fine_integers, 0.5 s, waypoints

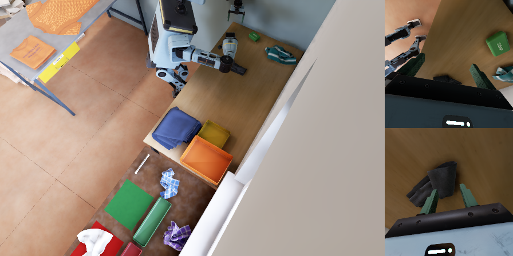R 452 -145 88, 2 -7 -100, -39 92 -7, 52. L 574 149 180, -9 -23 -97, 93 -38 0, 110. Base. Camera -30 -1452 1725, 4 39 -92, 99 -17 -3
45158,-14500,8828,-6324,30701,-1098,5237,57370,14927,18040,24801,16649,-3078,11000,0,0,0

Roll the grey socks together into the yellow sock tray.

44904,-14375,4837,-2585,31040,-3167,4937,57379,14932,18039,24802,16646,-3080,11000,-4,-6,0
